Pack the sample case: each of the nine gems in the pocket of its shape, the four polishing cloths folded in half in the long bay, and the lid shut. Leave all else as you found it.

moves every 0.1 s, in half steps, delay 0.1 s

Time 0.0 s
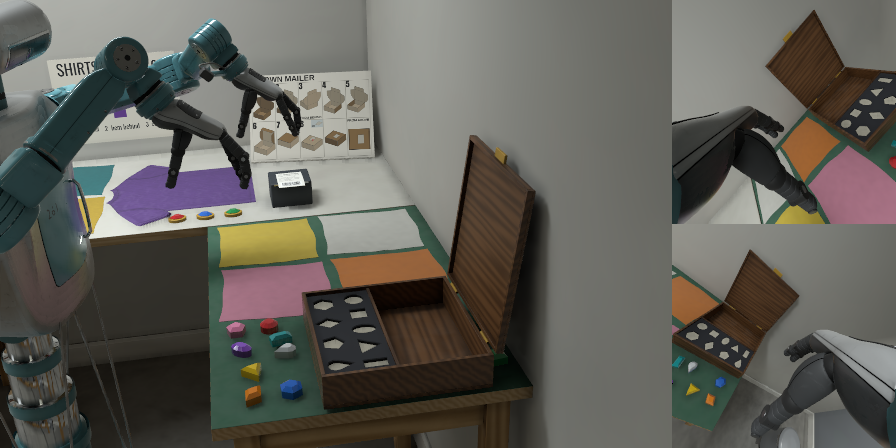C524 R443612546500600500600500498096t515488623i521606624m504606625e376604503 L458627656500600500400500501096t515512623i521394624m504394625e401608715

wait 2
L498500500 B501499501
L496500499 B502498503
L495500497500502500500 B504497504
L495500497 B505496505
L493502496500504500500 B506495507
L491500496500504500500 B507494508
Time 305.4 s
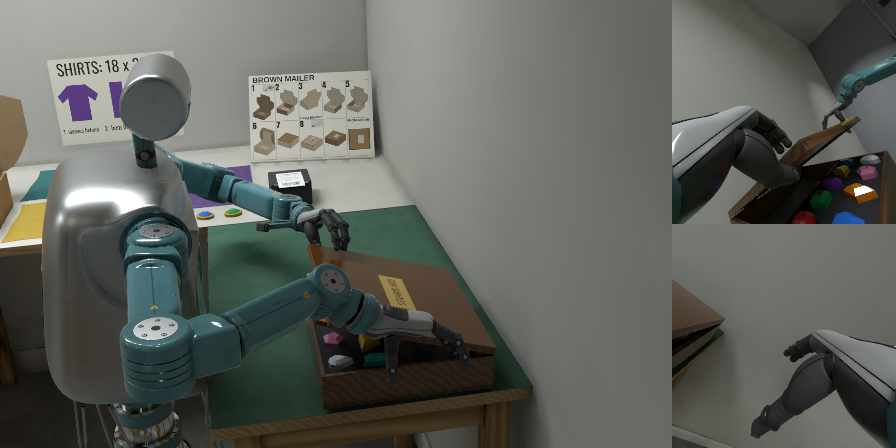C524 R527685516531595499595469498096t515488623i521605625m504606626e434643467 L490684621532553422449579533031t515477624i521431625m504431625e415679720

L487522495512500494500t501500500m500499500
L486522497511500496500t501499500i500499500
L488520497511502496500
Lt501498500
L498504498
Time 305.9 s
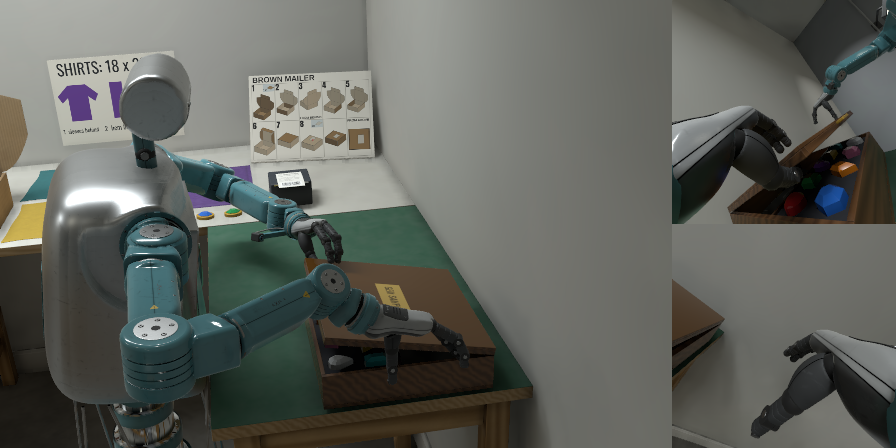C524 R527685516531595499595469498096t515488623i521605625m504606626e434643467 L486690620534559427453578541034t514479624i521429625m504430625e414678721

Lt502497500
hold
Lt502496500
L498502500502500500500t502497500m500499500
L494510499505500497500
L492518498507500495500i500499500
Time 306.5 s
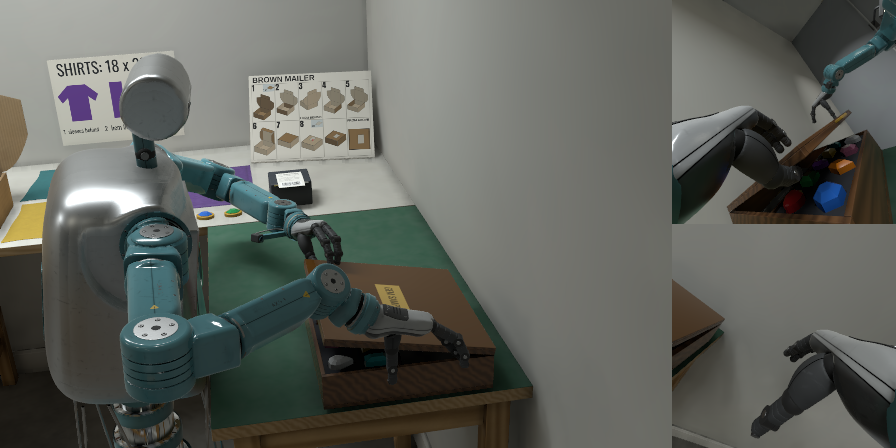C524 R527685516531595499595469498096t515488623i521605625m504606626e434643467 L486691620534560428453577543033t515477624i521429625m504429625e414677721

L492522500507500495500
L492520500507500495500t501499500m500499500
L494520501507500495500
L494518501507500495500
L496516501505500495500
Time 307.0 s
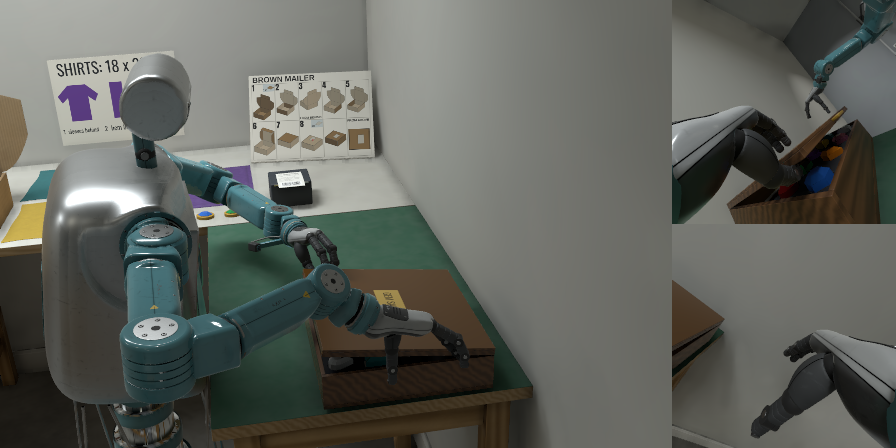C524 R527685516531595499595469498096t515488623i521605625m504606626e434643467 L484696620537563431457577547034t516477624i521428625m504428626e413679721

L498512502t500500501i500499500
L498510502503502497500
L498506502
L499504504502500500500t500499500
L500502508t500499499
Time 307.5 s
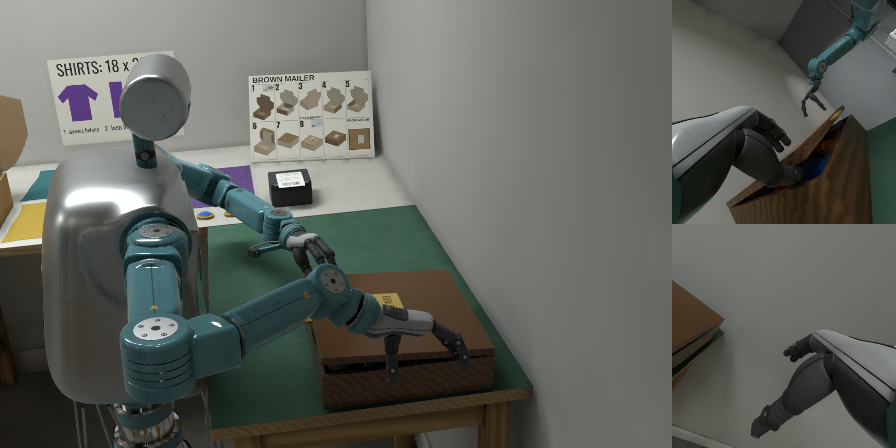C524 R527685516531595499595469498096t515488623i521605625m504606626e434643467 L484699621538563433459577549036t516479625i521428625m504428626e411681720

L500500508
L498500508
L498502508t499498499
L498502508
L499502506
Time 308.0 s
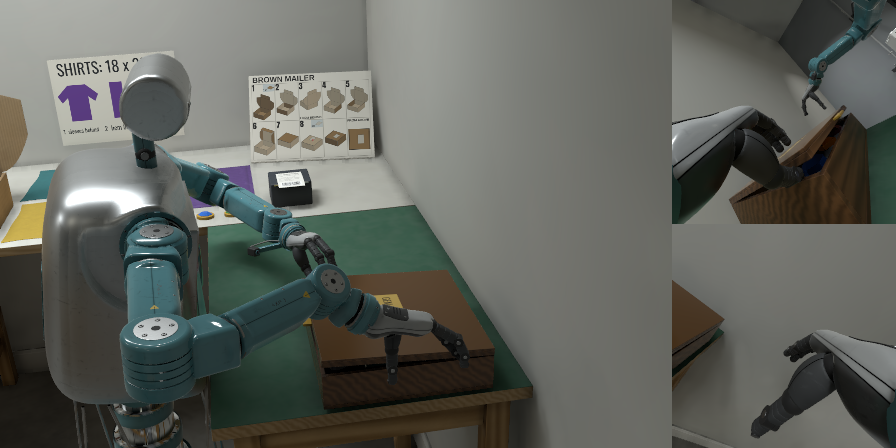C524 R527685516531595499595469498096t515488623i521605625m504606626e434643467 L483699623538564433459576550037t515480624i521428625m504428626e410680721

L499502506
L499502506
L499502506e490508498
L499502506e490508498
L498502508t500498500e492504500
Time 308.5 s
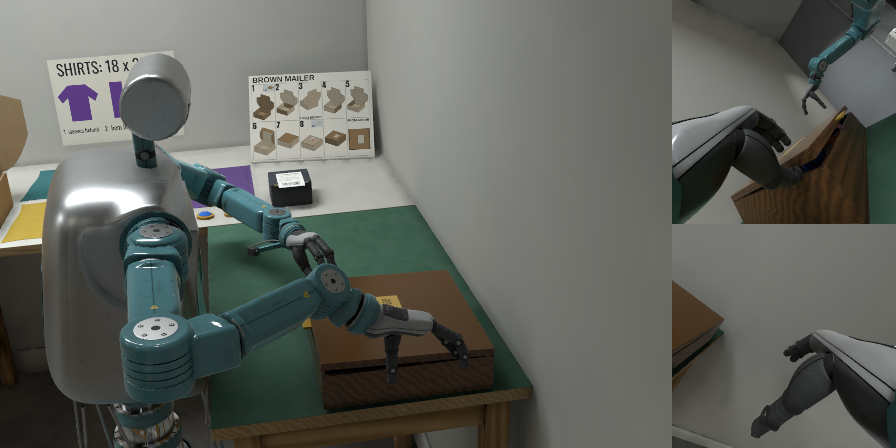C524 R527685516531595499595469498096t515488623i521605625m504606626e434643467 L483700624538564433459576550036t514479624i521428625m504428626e408681721

L500502510t501498500e491500502
L500502508t501500500e493500503
hold
hold
L500500500t500501500
hold
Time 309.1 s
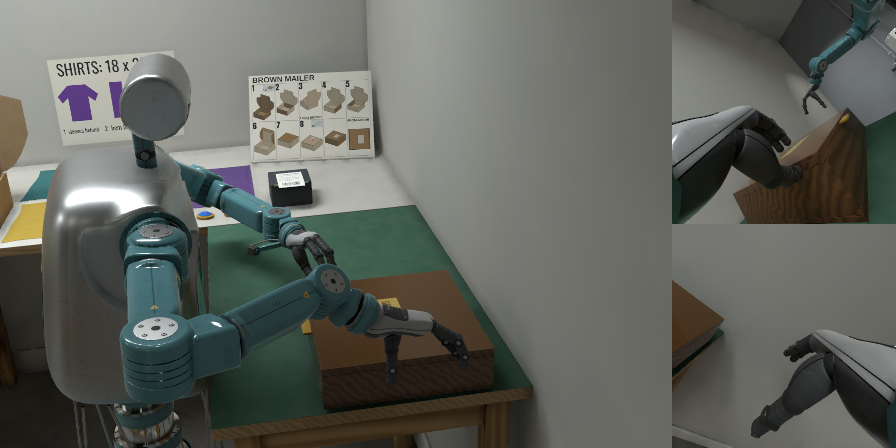C524 R527685516531595499595469498096t515488623i521605625m504606626e434643467 L483700626538564433459576550035t515478624i521428625m504428626e407681721

L500500502
L499500504
L499498506t500503500i500497500m500497500
L497496512t500506500i500495500m500494500
L496494518
L497492522
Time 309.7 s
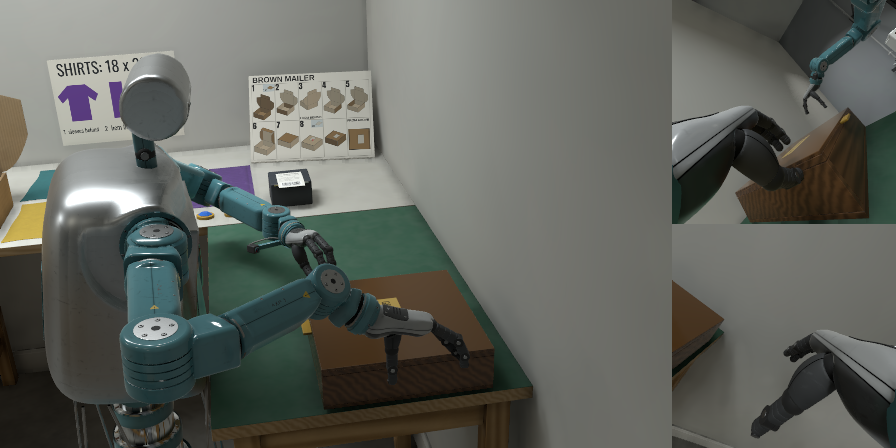C524 R527685516531595499595469498096t515488623i521605625m504606626e434643467 L483700628538564433459576550043t515482624i521424625m504424626e406681722

L498490526i500498500
L497484530t500507500i500493500m500494500
L497480530t500512500i500488500m500488500
L499476531t500515500i500486500m500486500
L499474531
